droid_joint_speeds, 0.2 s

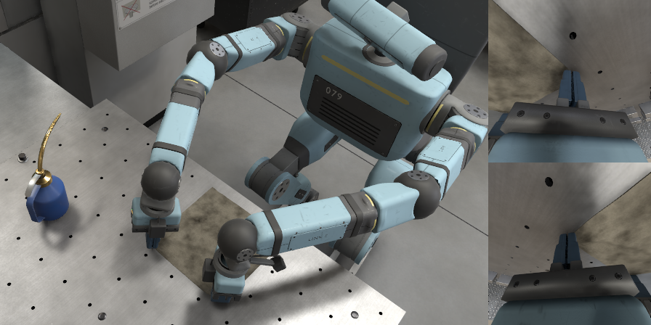R joints 108 3 -114 38 -67 81 162, 838 -97 896, 19 0 -98, -75 65 -14, 1. L joints 106 4 -108 38 107 -83 -18, 837 99 896, 19 0 -98, 75 65 14, 2. Torso joints 18. Camera 1237 358 1864, -55 -35 -76, -63 77 10

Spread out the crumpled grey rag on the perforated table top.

[0.02, 0.00, 0.01, 0.01, 0.00, 0.02, -0.05, 1.00, 0.02, 0.01, 0.01, 0.02, -0.01, -0.02, -0.06, 1.00, 0.001]
